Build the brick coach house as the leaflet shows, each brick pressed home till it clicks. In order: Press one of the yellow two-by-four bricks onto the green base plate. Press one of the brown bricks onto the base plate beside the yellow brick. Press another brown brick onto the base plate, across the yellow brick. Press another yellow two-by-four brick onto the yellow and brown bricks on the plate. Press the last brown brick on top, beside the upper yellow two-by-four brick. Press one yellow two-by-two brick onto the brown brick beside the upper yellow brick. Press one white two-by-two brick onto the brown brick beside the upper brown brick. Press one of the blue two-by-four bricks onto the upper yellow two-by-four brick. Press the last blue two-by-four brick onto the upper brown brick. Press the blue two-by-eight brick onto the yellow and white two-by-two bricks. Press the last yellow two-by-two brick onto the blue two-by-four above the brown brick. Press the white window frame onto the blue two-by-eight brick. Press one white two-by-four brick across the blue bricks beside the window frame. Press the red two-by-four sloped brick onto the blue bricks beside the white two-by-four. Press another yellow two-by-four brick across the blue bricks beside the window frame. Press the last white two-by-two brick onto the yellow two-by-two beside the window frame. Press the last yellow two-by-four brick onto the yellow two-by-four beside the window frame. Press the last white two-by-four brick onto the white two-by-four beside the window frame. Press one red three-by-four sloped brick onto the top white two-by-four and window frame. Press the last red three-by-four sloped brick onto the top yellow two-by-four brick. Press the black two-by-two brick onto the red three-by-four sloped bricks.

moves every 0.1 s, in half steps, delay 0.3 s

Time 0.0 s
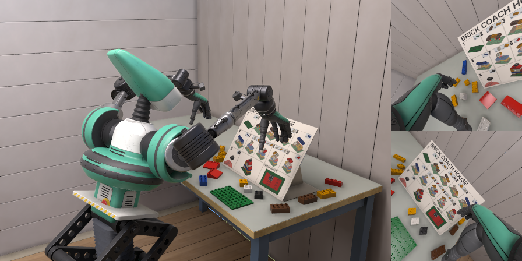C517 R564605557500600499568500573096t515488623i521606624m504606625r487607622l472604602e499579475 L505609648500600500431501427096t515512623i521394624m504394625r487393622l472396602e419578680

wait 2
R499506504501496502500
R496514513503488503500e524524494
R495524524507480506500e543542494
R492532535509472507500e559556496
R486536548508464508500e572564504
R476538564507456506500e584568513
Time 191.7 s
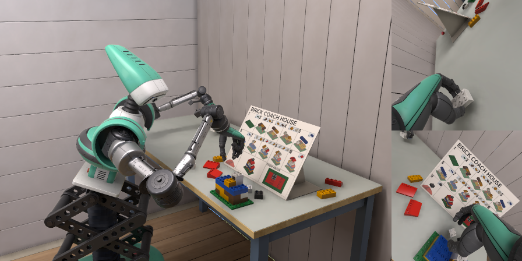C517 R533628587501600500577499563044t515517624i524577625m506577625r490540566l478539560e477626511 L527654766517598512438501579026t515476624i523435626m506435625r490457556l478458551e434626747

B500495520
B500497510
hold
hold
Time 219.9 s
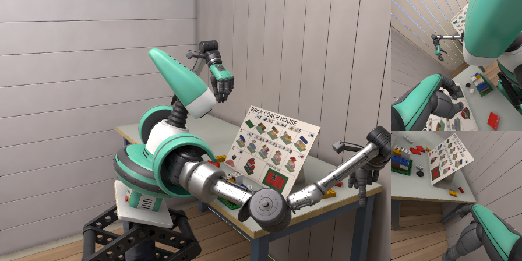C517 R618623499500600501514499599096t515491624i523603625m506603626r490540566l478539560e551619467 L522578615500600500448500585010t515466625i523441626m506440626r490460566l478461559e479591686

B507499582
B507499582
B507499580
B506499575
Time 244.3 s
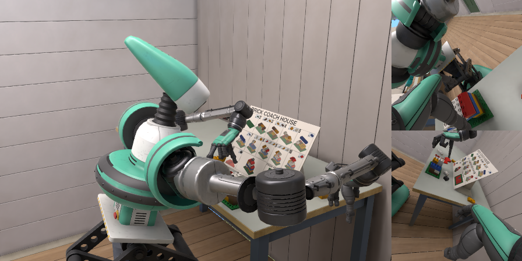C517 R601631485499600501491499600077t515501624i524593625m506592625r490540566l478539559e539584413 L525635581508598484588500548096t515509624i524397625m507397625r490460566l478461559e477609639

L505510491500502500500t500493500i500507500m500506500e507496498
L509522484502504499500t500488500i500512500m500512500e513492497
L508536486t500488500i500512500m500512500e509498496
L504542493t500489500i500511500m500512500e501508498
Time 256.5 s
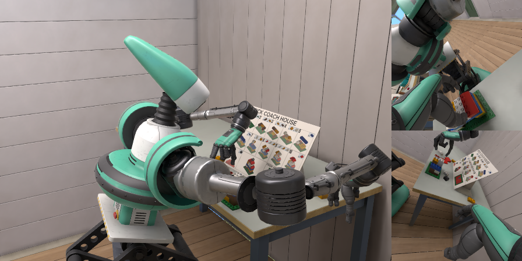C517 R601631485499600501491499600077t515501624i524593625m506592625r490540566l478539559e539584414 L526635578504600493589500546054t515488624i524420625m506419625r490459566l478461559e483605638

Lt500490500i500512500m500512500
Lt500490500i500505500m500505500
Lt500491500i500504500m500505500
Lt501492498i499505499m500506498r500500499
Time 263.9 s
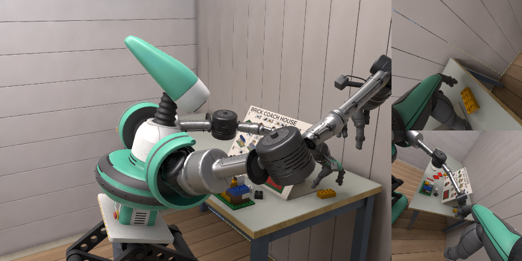C517 R601578485500600502490498600077t515501624i524593625m506592625r490540566l478539559e543567424 L623653569491595531405501470096t515508624i524398625m507397625r490460566l479461559e526597582

L498514499t500489500i500512500m500512500e498516501
L500504500t500495500i500505500m500505500e497512503
Lt501492500e498508501
Lt502475496i499510499m499510498r500500498l500500498
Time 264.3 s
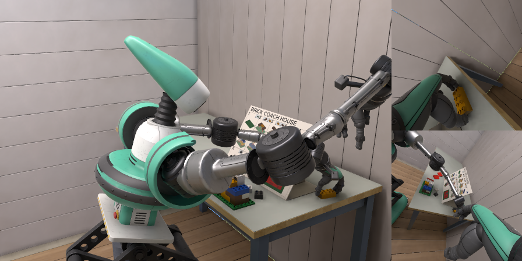C517 R601578485499600502490498600077t515501624i524593625m506592625r490540566l478539559e543567424 L623661569491595531405500470064t515492625i524413625m507413625r490460566l479461559e525603579

Lt504459490i498518498m499517496r500500497
Lt504456488i498521497m499520495l501500497
Lt504456487i498523496m500522494r500500497
L499500502r500500497l501499498
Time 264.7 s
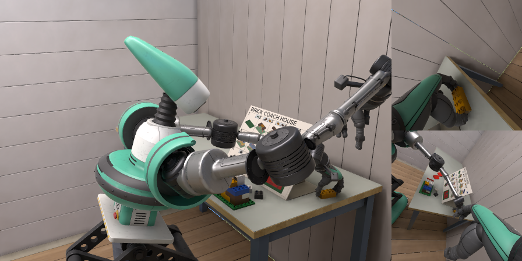C517 R601578485500600502491498600077t515501624i524593625m506592625r490540566l478539559e543567424 L623661569491595531405501470059t515490625i524416625m506416625r490460565l479461559e525604579

Lt504459489i499522497m500521495l500500498
Lt503463491i499520498m499519496r500500497l500500498
L500496500t502469493i499516498m499516497l500500498
L500486500t502473495i499514499m499514498r500499497l500499498
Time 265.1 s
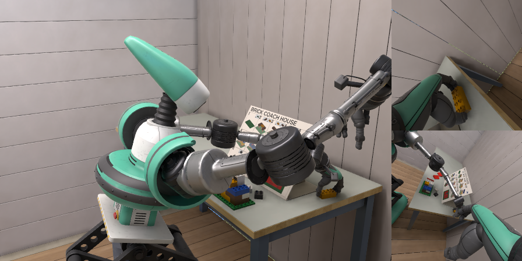C517 R601578485500600502491498600077t515501624i524593625m506592625r490540566l478539559e543567424 L623661569491595531405501470057t515488625i524416625m507416625r490460561l479460555e525604579

L499468498498502499500t501475496i499513499m500513498l500499498
L494448490t501476496m500512498l500499498
L484432475500506500500r499499499
L473420455502508501500t502474496i499514499m500514498r499499499l500499499
L462414444500508500500t502469494i499517498m500516497
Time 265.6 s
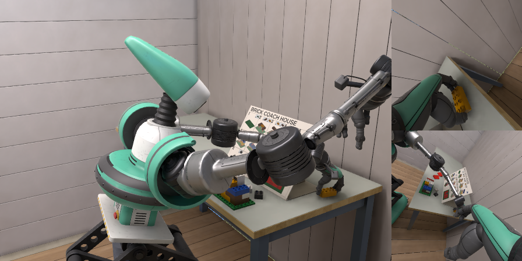C517 R601578485499600502490498600077t515501624i524593625m506592625r490540566l478539559e543567424 L623658569491595531404500470058t515489624i524416625m506416625r491459558l479459553e525603580

L457410438t502466492i498518498m499517496r500499499e496452513
L458414444t502465492m499518496
L462422452501498502500r500499499
L467440464501494502500i499518498m500517496
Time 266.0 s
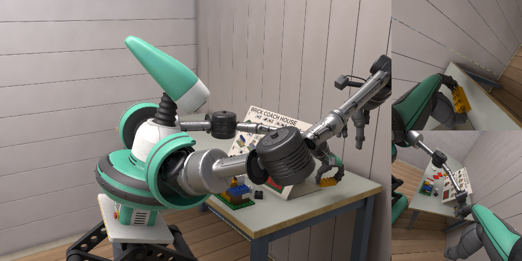C517 R601578485499600502490498600077t515501624i524593625m506592625r490540566l478539559e543567424 L619644561493595531403501475058t515489624i524416625m507416625r490458556l478458551e525596585

L476456475
L485474485t502467493i499517498
hold
Lt502469494i499516498m499516497
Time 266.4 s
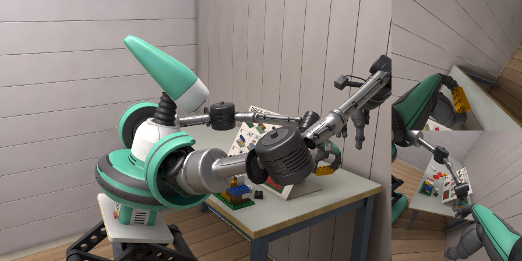C517 R601578485500600502490498600077t515501624i524593625m506592625r490540566l478539559e543567424 L611628552492595532404501474058t515489624i523416625m506416625r490457556l478458551e525589585

Lm499515497
L500500500500498500500t502470494
Lm500515497
hold
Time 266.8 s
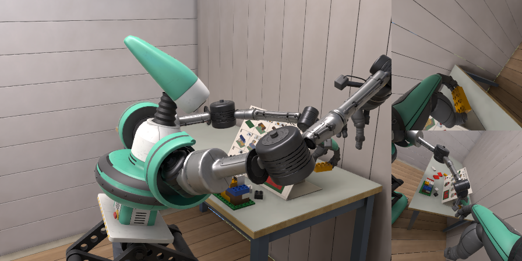C517 R601578485500600502490498600077t515501624i524593625m506592625r490540566l478539559e543567424 L609625550492595531404501473058t515489624i524416625m506416625r490457556l478458551e525587584

B499500501
B492501504
B479502510
B463504517
B450505524
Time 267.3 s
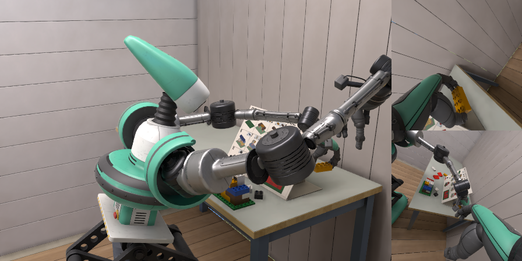C517 R601578485500600502490498600077t515501624i524593625m506592625r490540566l478539559e543567424 L609625550491595531404501472058t515489624i524417625m507416625r490457556l478458551e525587584

B441505528
B436505531
L500500500 B437505530
B442505528
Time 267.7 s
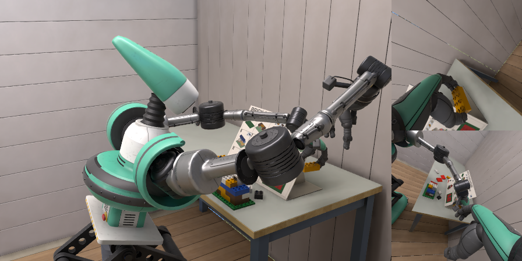C517 R591578488499600502486498599077t515501624i524593625m506592625r490540566l478539559e534567425 L596626553490595531405500468058t515489624i524417625m507416625r490457556l478458551e509587584

B452505523
B464504518
B479502510
hold
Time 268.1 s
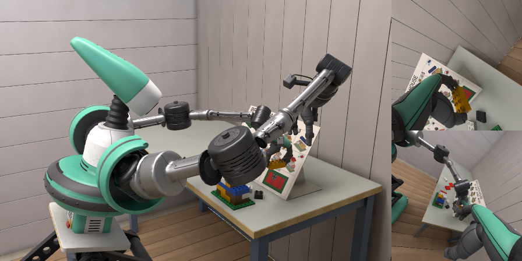C517 R567578492500600502478498598077t515501624i524593625m506592625r490540566l478539559e517567425 L567625558488595530408501460058t515489624i524417625m507416625r490457556l478458551e480587581

hold
hold
hold
hold
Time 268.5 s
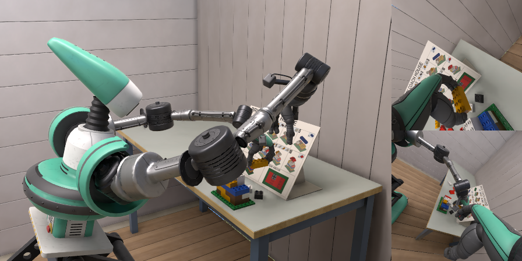C517 R557577493500600502475498597077t515501624i524593625m506592625r490540566l478539559e510567424 L555625559487595530410501457058t515489624i524417625m507416625r490457556l478458551e467587580

hold
hold
Lt503470495i498515499
hold
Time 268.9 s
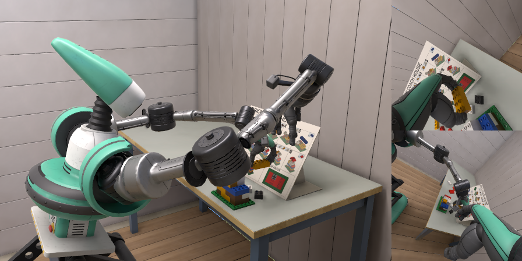C517 R559578494499600501475498597077t515501624i524593625m506592625r490540566l478539559e511567424 L556625559487595530410501457058t515489624i524417625m507416625r490457556l478458551e468587580

hold
L480496498500496500500
L458496494500494500500t503468493i499517498m500516496
L434500492500490500500t503467493
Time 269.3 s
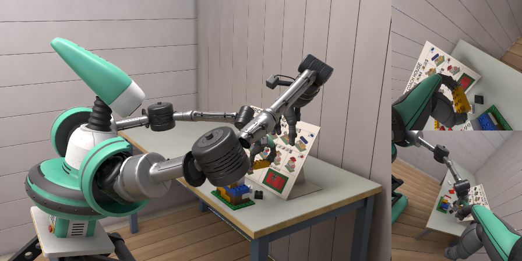C517 R559578494499600501475498597077t515501624i524593625m506592625r490540566l478539559e511567424 L556626559487595530410500457058t515489624i524416626m507416625r490457556l478458551e467587580

L422506490500490500500
L426516489t502465492i498518498m499517496
L441524489499500502500
L465526492499504502500e490508522
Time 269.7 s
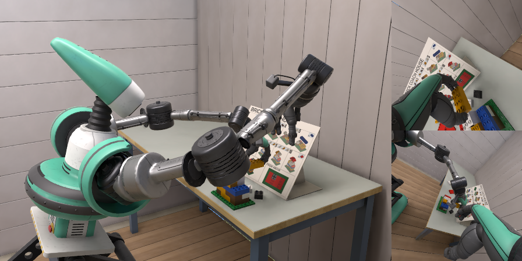C517 R559578493499600502475498597077t515501624i524593625m506592625r490540566l478539559e511567424 L549625558486595529411501454058t516489625i524416626m507416625r490457556l478458551e465587585

L485522496
hold
Lt501467493
hold
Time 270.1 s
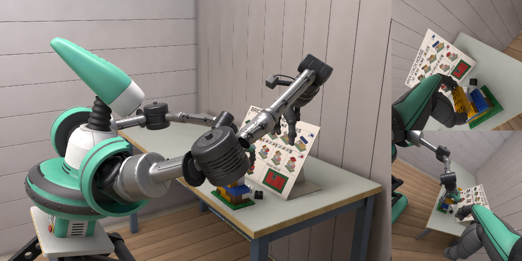C517 R559578494499600502475498597077t515501624i524593625m506592625r490540566l478539559e511567424 L537629557486595529412501453058t516489625i523416626m506416625r490457556l478458551e462590592

Li499517498m500516496
hold
Lt502468494i499516498m500516497
hold
hold
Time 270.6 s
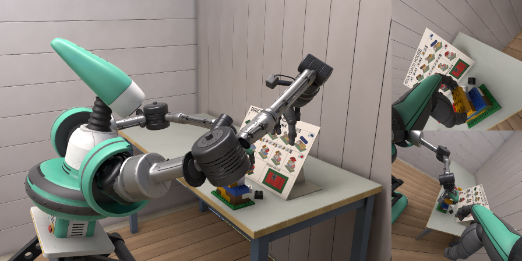C517 R559578494499600501475498597077t515501624i524593625m506592625r490540566l478539559e511567424 L537631556485595529412501453058t515489625i523416626m506416625r490457556l478458551e462590593

L506512502t502469494m500515497
L512524501499502498500
L510532501
L504532501t502468493
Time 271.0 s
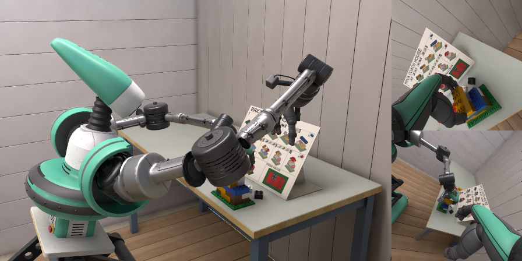C517 R559578494499600501475498597077t515501624i524593625m506592625r490540566l478539559e511567424 L537631556485595529412501453058t515489625i523417625m506416625r490457556l478458551e462590592

L500532500
L500530500
L498530501
L499530504
